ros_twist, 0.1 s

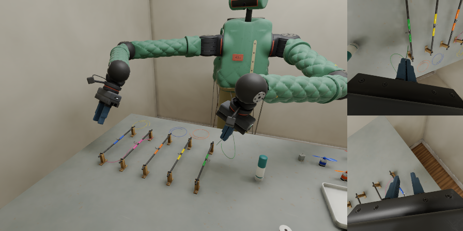R 894 -606 949, 49 -30 -82, -53 -85 0, 30. L 884 -117 922, -22 -26 -94, -51 -79 34, 1. Camera 1505 -153 1304, -87 -21 -44, -22 97 -2

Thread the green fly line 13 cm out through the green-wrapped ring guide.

right_twist: {linear: {x: -0.005, y: -0.006, z: 0.002}, angular: {x: 0.00, y: 0.00, z: 0.00}}
right_gripper: {position: 0.030}
left_twist: {linear: {x: 0.013, y: -0.031, z: -0.119}, angular: {x: -0.04, y: 0.04, z: -0.13}}
left_gripper: {position: 0.004}
